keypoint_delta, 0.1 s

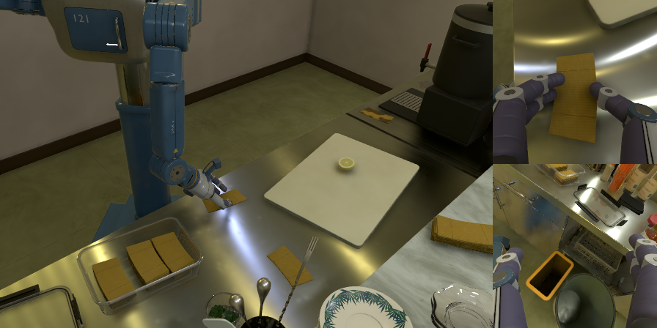R -750 651 735, 78 52 -36, -20 -33 -92, 126, tips 0 -75 146, 12 74 147, -12 74 147. L -31 795 909, 55 73 41, 48 13 -87, 34, tips 0 26 145, 12 -20 145, -12 -30 147. Camera 816, 2 60 80, 100 -4 0

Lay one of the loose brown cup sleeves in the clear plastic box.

R500500500 L499495500492499511508502486t500491498i500501500m500511498
